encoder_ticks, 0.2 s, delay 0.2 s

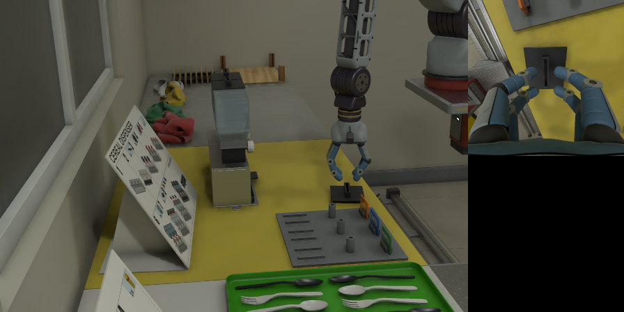R joints -32 49 124 -1 7 44, 589 233 68, 1 0 -100, 98 -19 1, 26, tips 19 -21 147, 18 21 147, -18 21 147, -18 -21 146. Torso joints 517. Base. Camera 976 1718 649, -5 -94 -33, -100 7 -4
1680,2604,3454,2033,2130,2554,26,19,-21,147,18,21,147,-18,21,147,-18,-21,146,517,0,0,2048

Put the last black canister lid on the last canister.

1682,2638,3445,2028,2105,2562,26,19,-20,146,18,20,146,-18,21,147,-18,-21,147,517,0,0,2048
